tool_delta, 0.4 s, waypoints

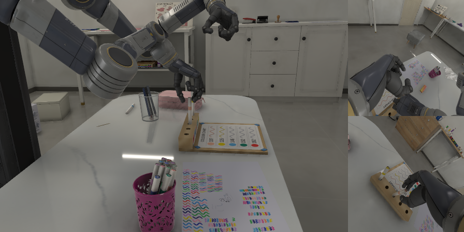R 39 266 950, 2 100 -2, 98 -1 19, 22, tips 15 28 124, 24 65 125, 6 65 125, -10 41 64, -21 39 59. L 121 65 909, -49 61 -62, -84 -14 52, 14, tips 18 -27 106, 17 -67 107, 7 -43 74, -10 -41 66, -22 -39 60. Base. Camera 404, -1 33 95, 100 3 0

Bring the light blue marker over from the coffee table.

R498501414500500500502t500500500i500501500m500501500r500499501l500500501 L500500500t500500500i499499500m500500500r500500499l500500500 B500500500
